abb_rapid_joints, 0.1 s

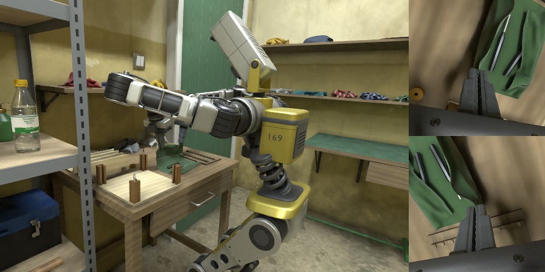R joints 102 31 -102 99 -74 69 -16, 445 -51 902, 0 26 -97, 99 -16 -4, 1. L joints 108 37 -108 104 -71 67 -18, 437 89 907, 1 -26 -97, -98 -18 4, 2. Torso joints 332. Base. Camera -298 791 1182, 57 -79 -22, -80 -59 6
T_ROB_R: MoveAbsJ [102.2,30.8,-102.3,98.6,-74.1,69.1,-15.9], vmax, fine, tool0;
T_ROB_R: g_MoveTo 1.3;
T_ROB_L: MoveAbsJ [107.6,37.3,-108.0,103.6,-71.1,66.6,-18.3], vmax, fine, tool0;
T_ROB_L: g_MoveTo 1.6;
Set_torso [331.5];
Set_base [0.0,0.0,0.0];

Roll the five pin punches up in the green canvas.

T_ROB_R: MoveAbsJ [103.0,31.4,-102.0,100.7,-74.0,69.3,-14.4], vmax, fine, tool0;
T_ROB_R: g_MoveTo 0.0;
T_ROB_L: MoveAbsJ [108.5,38.3,-107.7,106.0,-71.1,66.9,-16.7], vmax, fine, tool0;
T_ROB_L: g_MoveTo 0.3;
